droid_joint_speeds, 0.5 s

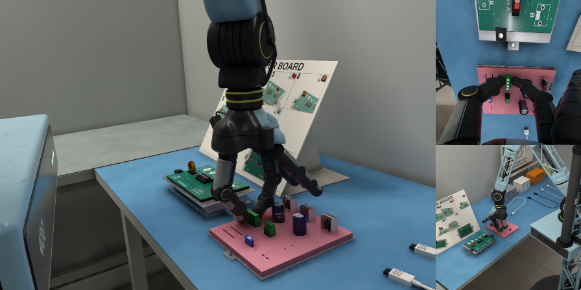R joints -26 32 5 133 -9 15 31, 460 227 820, 0 0 -100, 99 13 0, 8, tips 0 -17 177, 30 124 157, 0 15 179, -30 124 158. Torso joints 488. Camera 210 -304 1098, 34 90 -27, 93 -37 -7

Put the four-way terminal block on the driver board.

[0.04, -0.14, 0.05, 0.01, 0.02, 0.13, -0.04, 1.00, 0.000, 0.001, -0.003, 0.000, -0.021, 0.018, 0.000, -0.002, -0.004, 0.000, -0.015, 0.011, 0.000]
